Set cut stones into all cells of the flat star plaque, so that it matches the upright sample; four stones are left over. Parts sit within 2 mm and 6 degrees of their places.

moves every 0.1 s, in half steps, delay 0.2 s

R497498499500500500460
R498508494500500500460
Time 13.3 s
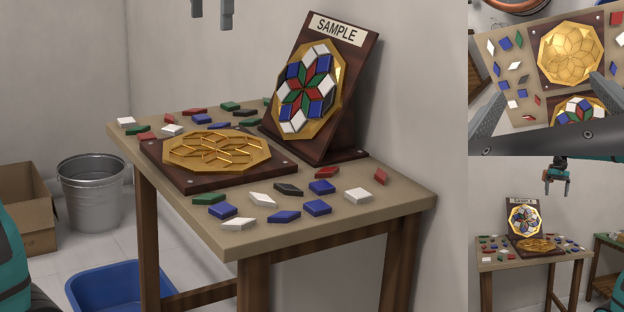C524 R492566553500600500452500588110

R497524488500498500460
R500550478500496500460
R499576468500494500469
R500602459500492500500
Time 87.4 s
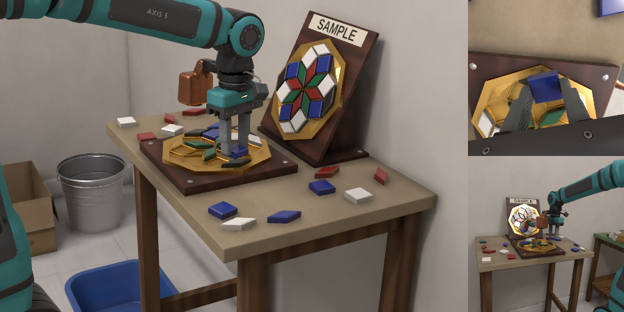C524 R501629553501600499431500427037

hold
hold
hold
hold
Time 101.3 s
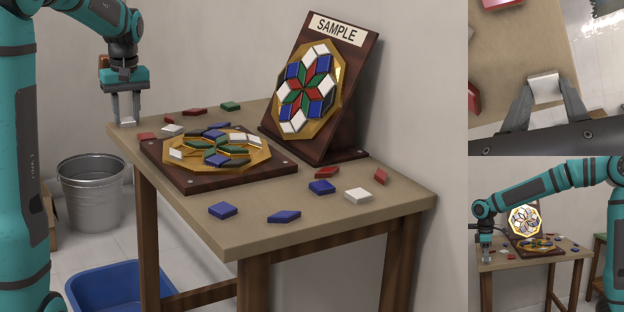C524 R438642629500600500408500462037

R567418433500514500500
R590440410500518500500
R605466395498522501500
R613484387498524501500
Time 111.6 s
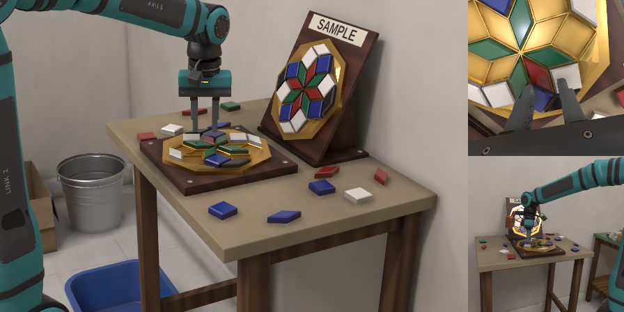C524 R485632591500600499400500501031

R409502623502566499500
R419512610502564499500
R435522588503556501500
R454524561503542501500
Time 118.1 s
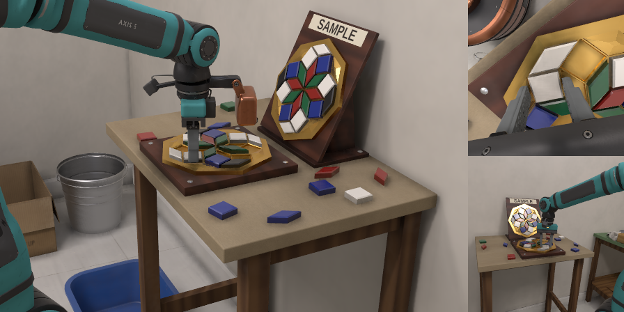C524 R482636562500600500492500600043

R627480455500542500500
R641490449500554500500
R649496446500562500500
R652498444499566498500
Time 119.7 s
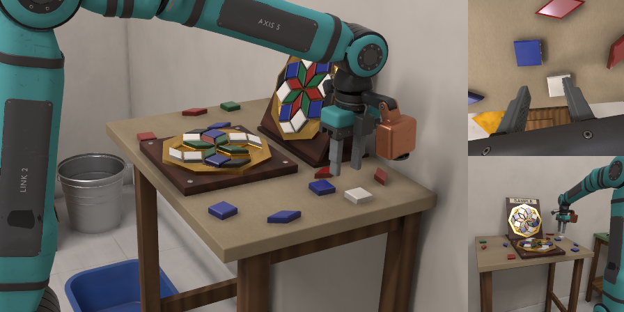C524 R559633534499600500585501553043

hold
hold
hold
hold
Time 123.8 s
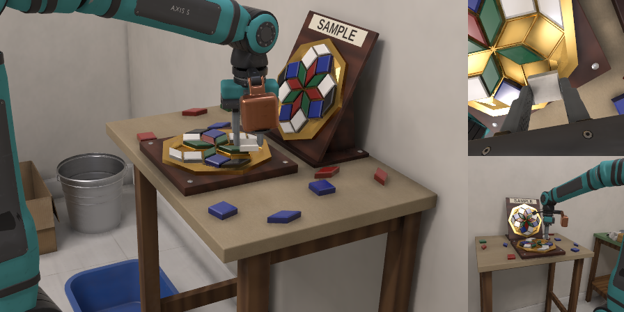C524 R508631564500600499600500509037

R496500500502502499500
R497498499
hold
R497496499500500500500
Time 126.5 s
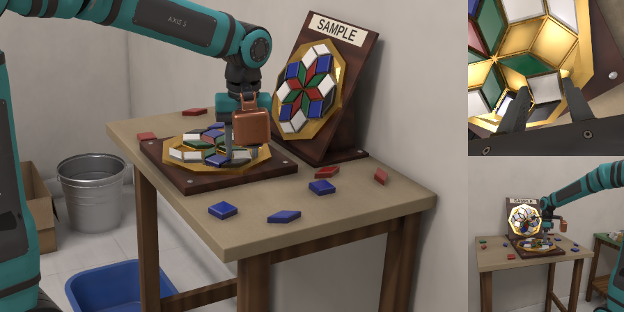C524 R507637564500600501600500508043

R553460467513534501500
R581468450523558499500
R602480439533580495500
R611488433537594489500
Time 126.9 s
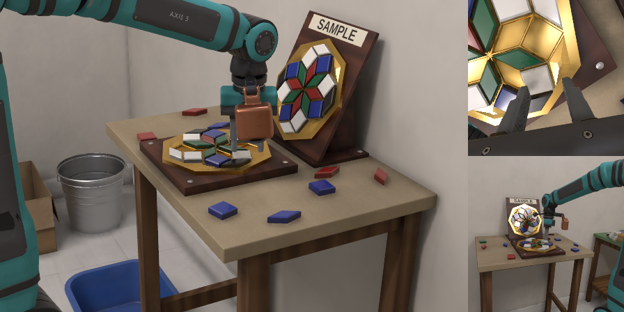C524 R513632561500600506600500496043

R615492432539600484500
R616496431537604480500
R616502431535606474500
R606508438530598472500
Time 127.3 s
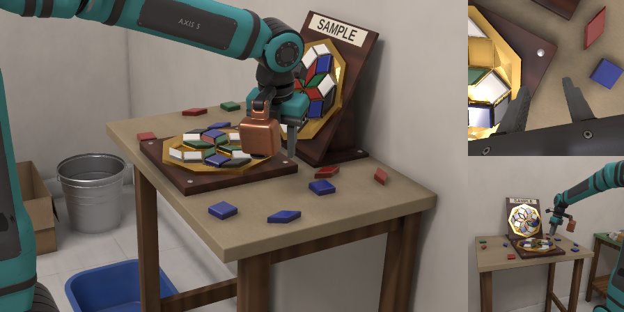C524 R530631551513597521586500449043

R588514447521582474500
R563516460516560480500
hold
hold
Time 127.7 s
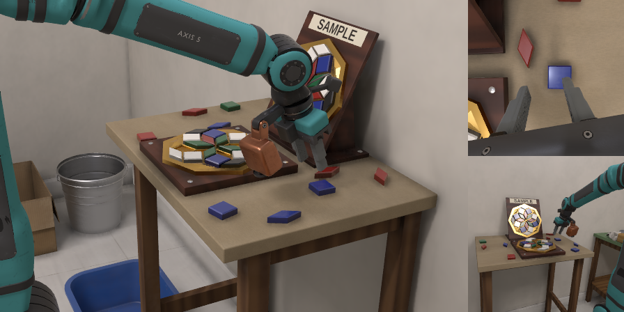C524 R543632544533591524558500418043

hold
hold
R500498500
R500498500499500498500
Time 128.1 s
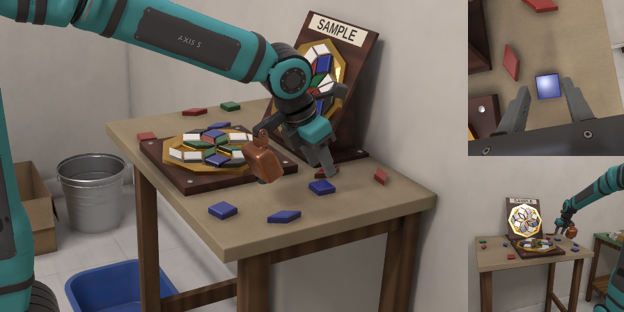C524 R546634541539589522549501413043

hold
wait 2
R497520499500500500503
R497540497
R497552497
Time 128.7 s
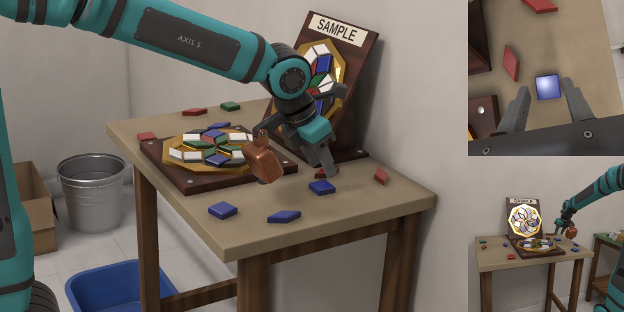C524 R546634541539589522549500413043

R497548497
R497532499
hold
hold
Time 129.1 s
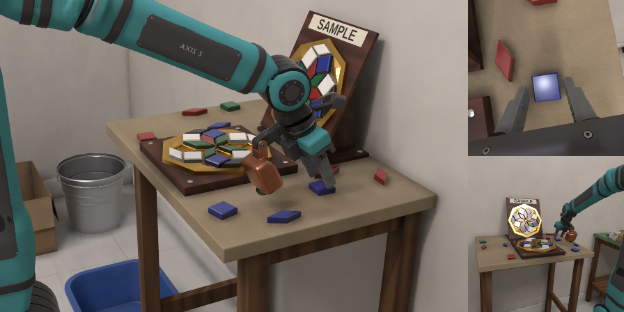C524 R546640541539589522549500413046

hold
hold
R497498499500500500460
R497498499500500500460
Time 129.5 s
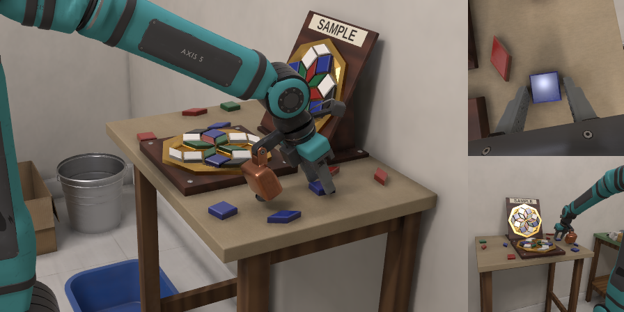C524 R546642541539589522549500413046

R497498499500500500460
R497498499500500500490
R497496499500500500490
R498478501500500500490
R495456504
R477428523500494500500
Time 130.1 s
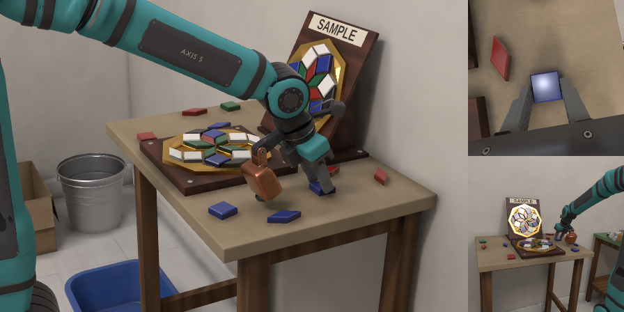C524 R546642541539589522549500413037

R454414546500486500500
R425426573500478500500
R404448597500472500500
R391472611502468499500
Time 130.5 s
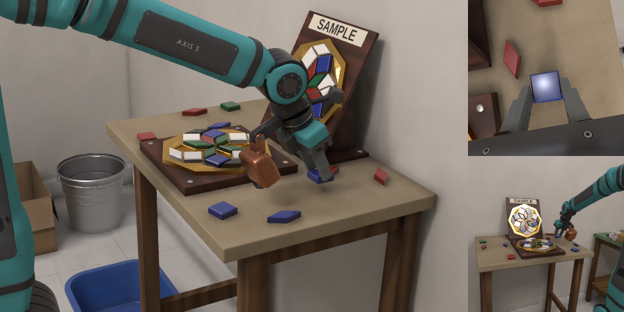C524 R543633545538589523551500414037

R385486618502466499500
R382496617502466499500
R385502614501466502500
R400510597501470502500
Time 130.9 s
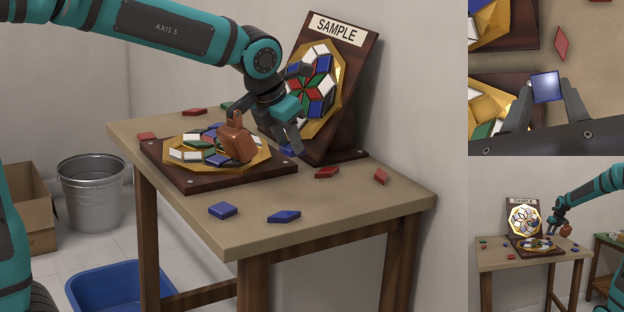C524 R528628561535589528564499423037

R422514577501476502500
R449512548
R472508527
hold
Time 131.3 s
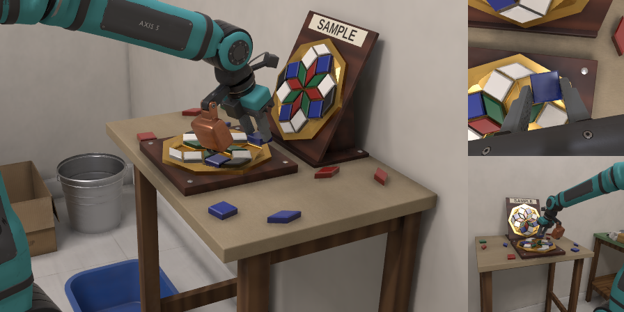C524 R514630575531589533574499433037

R495500504500498500500
R497498499500498500500
R497498499
hold
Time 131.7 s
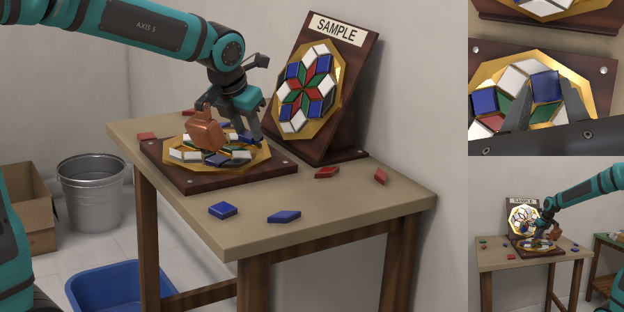C524 R512631577529589534576500435037

R497500499
R497512497500494500500
R497524497500490500500
R497532497500490500500
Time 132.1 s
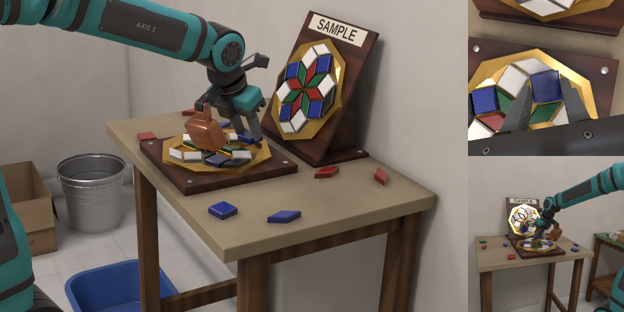C524 R511631577529589534576500435037

R497532497
R497522497500496500500
hold
hold
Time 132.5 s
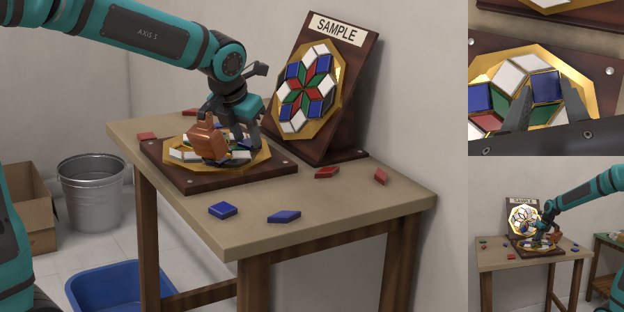C524 R511635577528589535579500439037

hold
hold
R499500498500500500510
R499500498500500500505
hold
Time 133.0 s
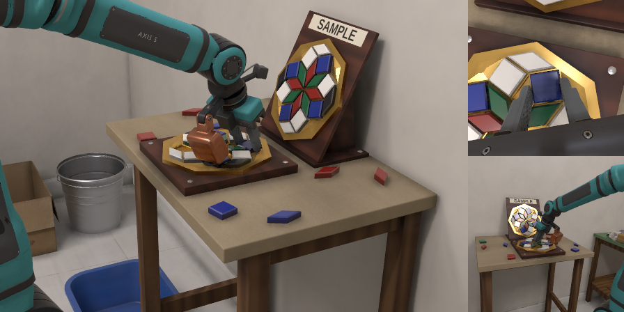C524 R511636577528589536579500439043

hold
R502490499
R507474497
R527464486
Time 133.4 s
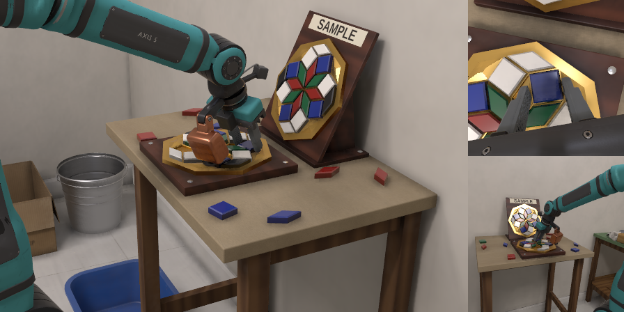C524 R511636577527589535579500439042

R554462468
R582472452
R600484443498500501500
R612490442492500506500
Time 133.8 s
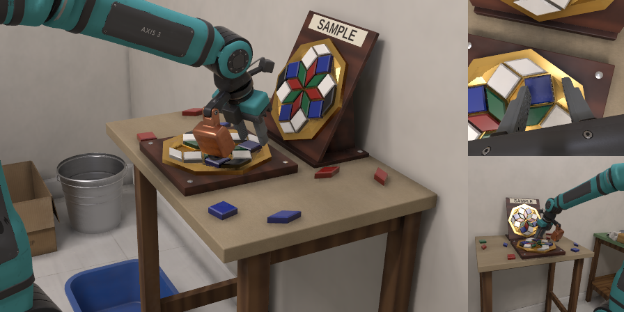C524 R517632574527589536580500439042

R615496443482500514500
R619500447472500521500
R621504453463496526500
R611512459462494527500
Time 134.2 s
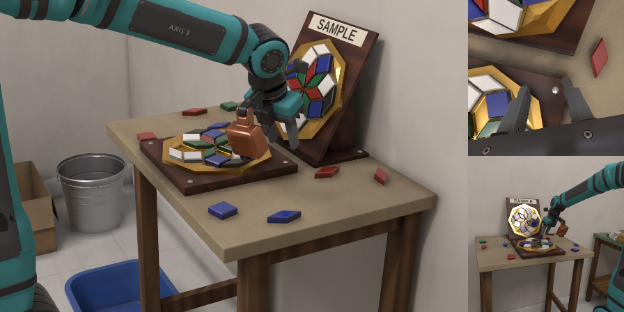C524 R531631567524592532580500440042

R594520467463492525500
R566522476471494519500
R539516485481496512500
hold
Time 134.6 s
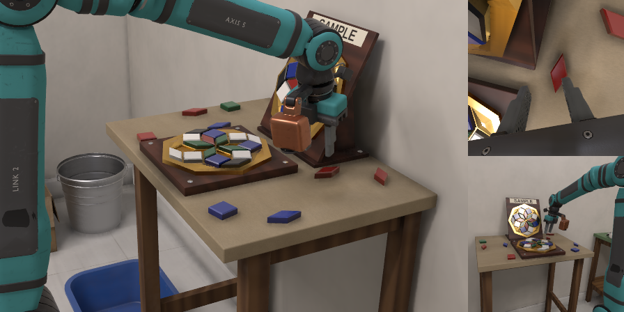C524 R549633560509599513582500442042

hold
hold
hold
R500518500500502500489
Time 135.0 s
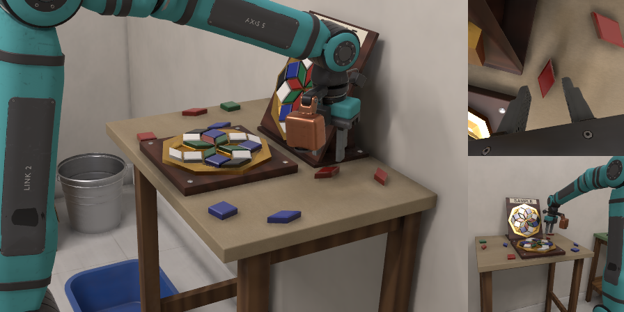C524 R551635559506599509582500443042

R500536500
R500548500
R500544500
R498530501
hold
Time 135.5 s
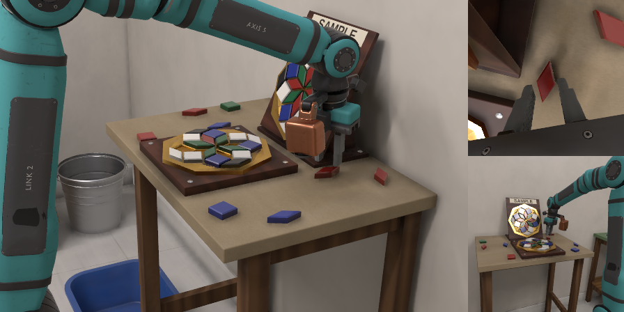C524 R551640559506599509582500442031

hold
hold
hold
R499498498500500500469
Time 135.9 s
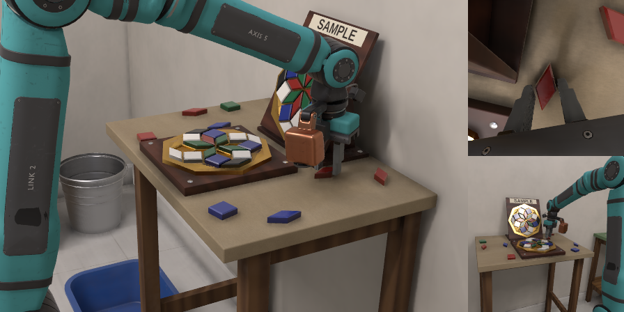C524 R551643560506599509582500442031

hold
hold
hold
R497494499
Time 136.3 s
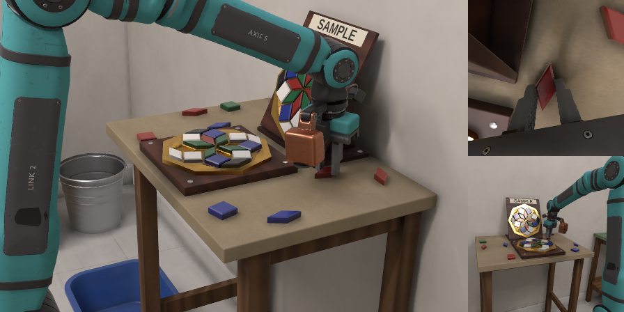C524 R551643559506599509582501442025

R497480499
R497460497499498498500
R486436488499488498500
R471422482500474500500
R440426486500450500500
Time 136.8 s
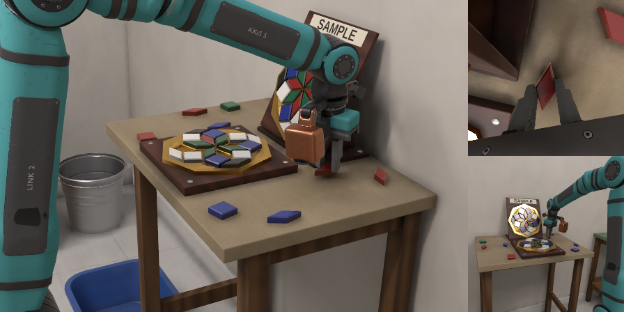C524 R551639559506599509582500443025

R412440498500430500500
R390462512500414500500
R379480521500404500500
R375492527500400500500
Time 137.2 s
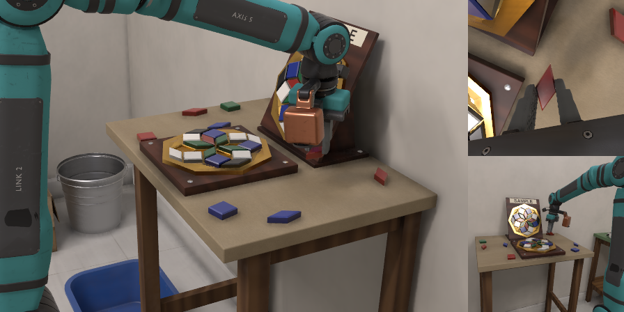C524 R543630558504599510593500464025

R374496530501398502500
R374496532501398502500
R374498530501400502500
R375500527500402500500
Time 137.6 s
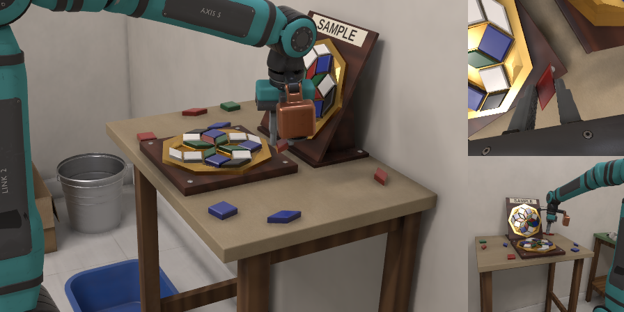C524 R523629563498600510598500521025

R377504522500406500500
R392510517501420502500
R413516511501440502500
R444514506501462502500
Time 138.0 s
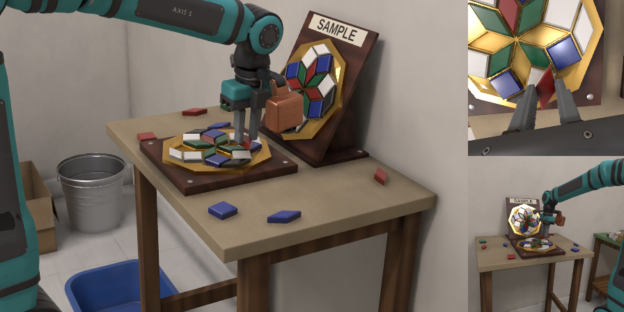C524 R507629566494600508580500560025

hold
R487502499
hold
hold
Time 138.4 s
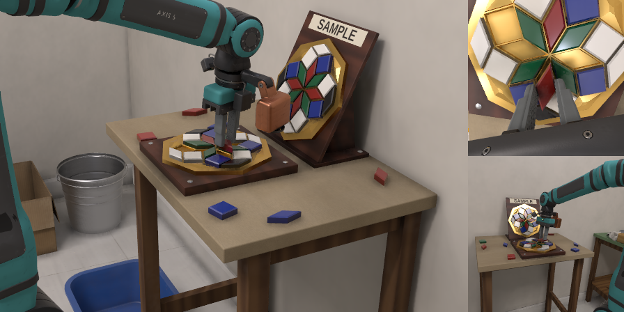C524 R498631568492599506565501576025

hold
R499508498
R499518498
R500524500
R500524500
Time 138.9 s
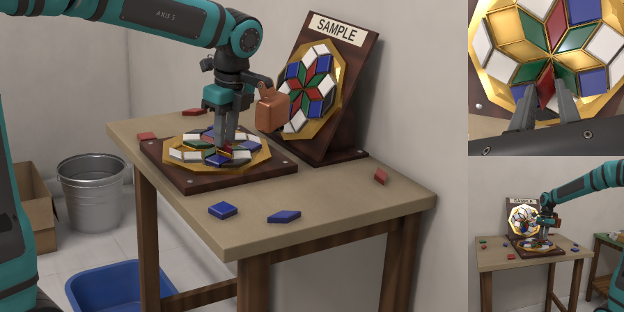C524 R498632567492599506565501576025

hold
R497508499
hold
hold
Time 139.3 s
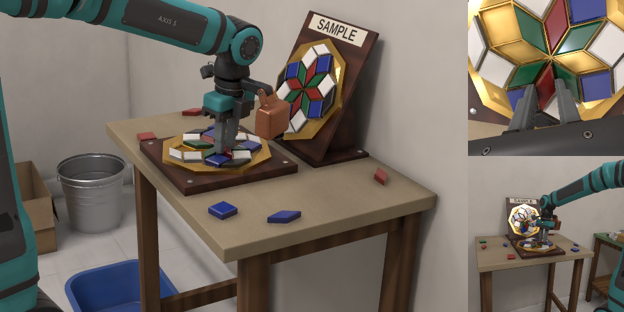C524 R498635568492599506565501576025

hold
R499498498500500500510
R499498498500500500506
hold
hold
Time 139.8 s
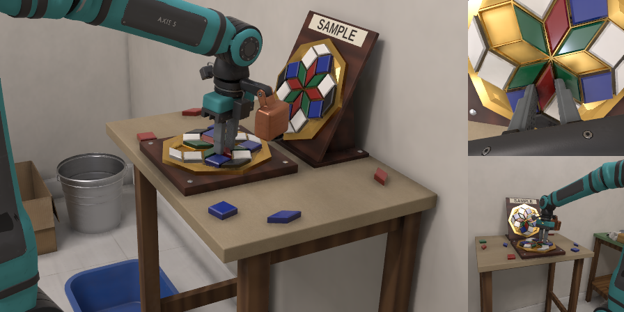C524 R498635568492599506565501576035

R500496500
R504484498502502499500
R516472497502506499500
R547468493500522500500
R584472488500538500500
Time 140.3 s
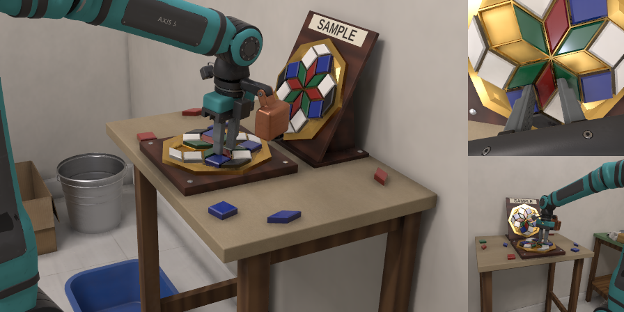C524 R498635568492599506565500576031

R619482482500556500500
R639490474499566498500
R646494466499566498500
R649498461499560498500
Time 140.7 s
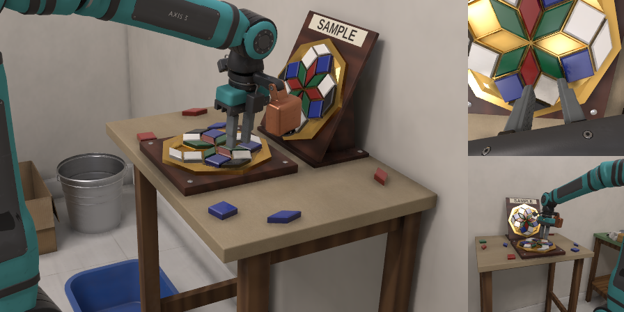C524 R510631566493599508578500563031

R649498456500542500500
R649498452
R648498450
R648500450499504498500
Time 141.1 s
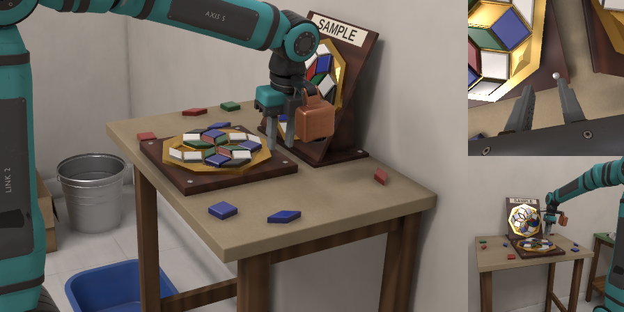C524 R532631561496599510593500538031

R650500454497502497500
R651500462
R647502479494500496500
R636508499494500496500
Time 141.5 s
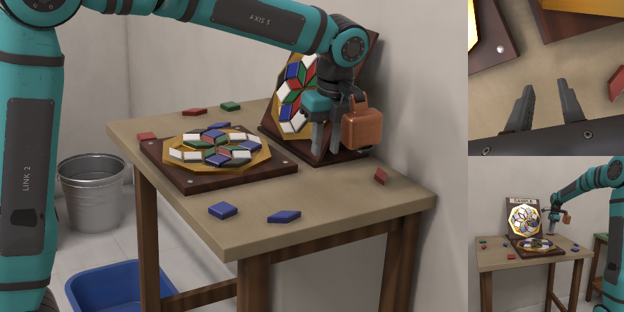C524 R554631553496599509594501535031

R609516517494500496500
R580524525494500496500
R546520522
R523512514
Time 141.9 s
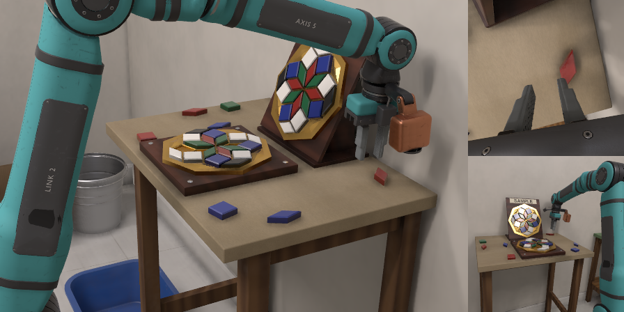C524 R574632553497600507594500535031

hold
hold
hold
hold
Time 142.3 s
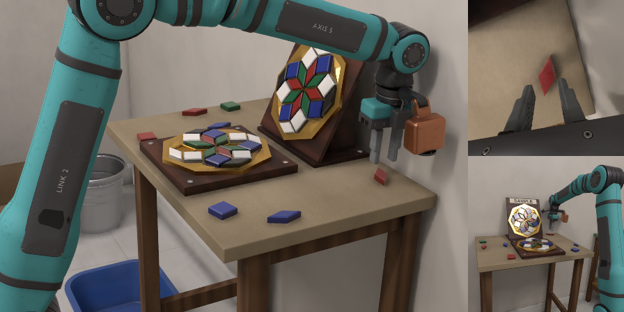C524 R578635555498600505594500535031

hold
hold
R496496502
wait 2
R497516503500498500500
R498534505500496500500
R498546505
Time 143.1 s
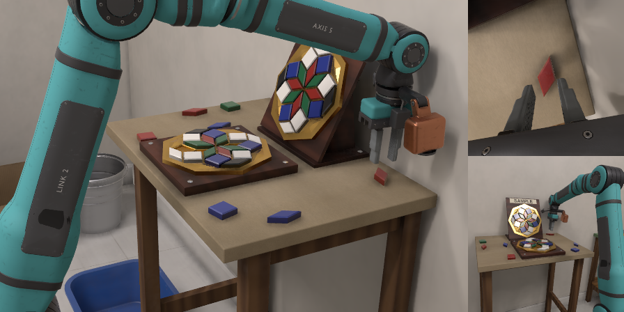C524 R578635555498600505594500535031

R499544503
R498530501
hold
hold
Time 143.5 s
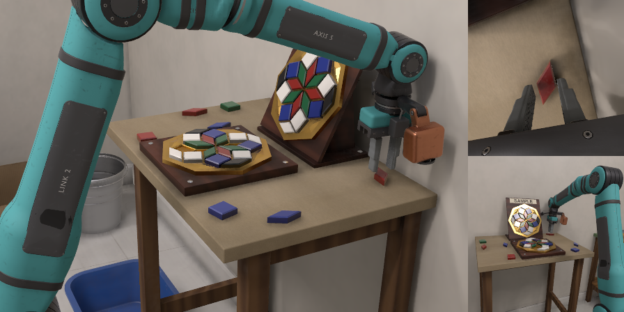C524 R578640556498600505593500536031

hold
hold
hold
hold
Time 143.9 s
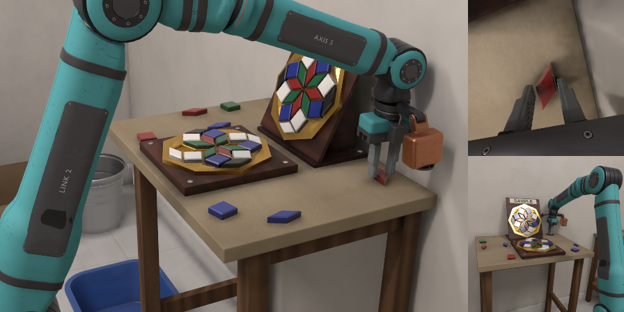C524 R578643556498600505593500536031

hold
R498500501
hold
hold
R499498498
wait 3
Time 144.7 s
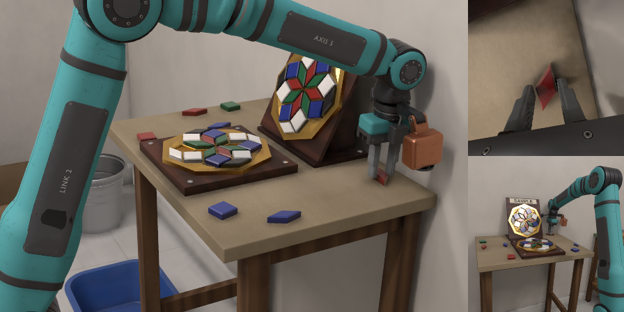C524 R578643556498600505593500536031

R499498498
hold
hold
R497496499500500500469
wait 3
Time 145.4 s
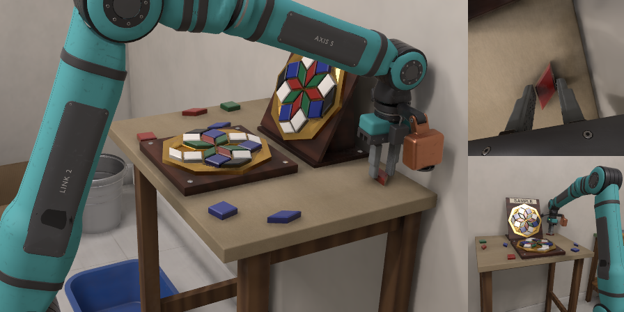C524 R578643556498600505593500536025

R500486500
R499468498
R487442490500492500500
R465420474500482500500
R436416456500464500500
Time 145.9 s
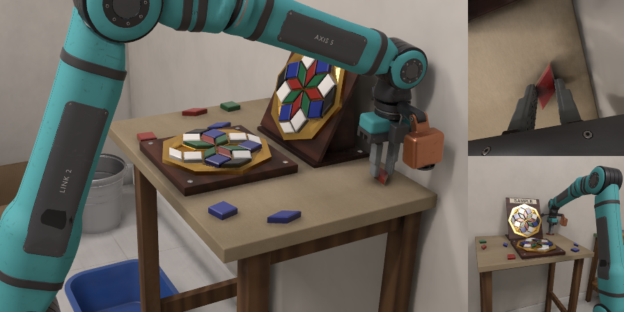C524 R578641556498600505593500536025

R403430441500442500500
R378456437500420500500
R359478445500406500500
R347490463500396500500
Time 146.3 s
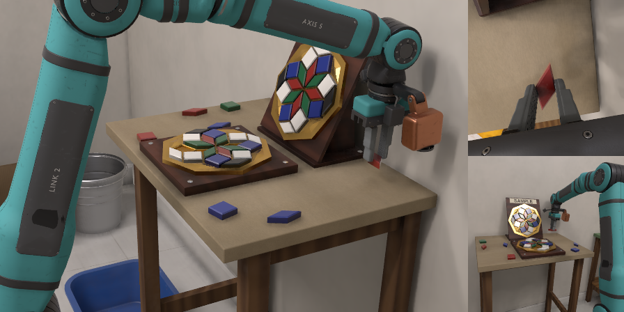C524 R569630550497600505585500553025

R341496485500394500500
R342496511500392500500
R343498534500392500500
R350498557500390500500
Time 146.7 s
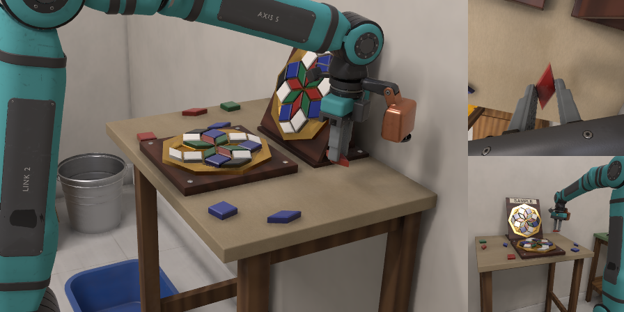C524 R547628544496600503547500588025

R356498576501390502500
R367498591501390502500
R377496604501392502500
R387498613501394502500
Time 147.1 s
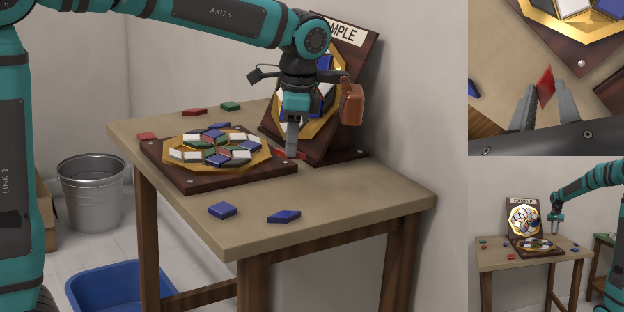C524 R526628552495600499492501600025

R397500622503400501500
R414508615503416501500
R433516598503436501500
R454518572503458501500
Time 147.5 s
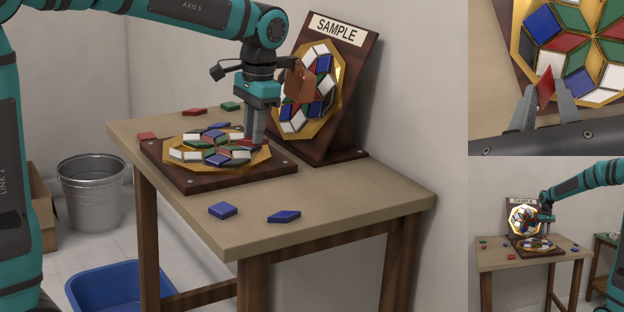C524 R509628569496600496442501581025

R475512543501476502500
hold
hold
hold
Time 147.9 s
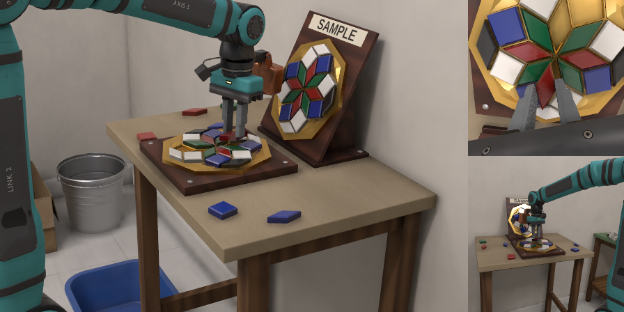C524 R502631580497600496424500565025

hold
hold
R499510498
R499520498502502499500
R499526498
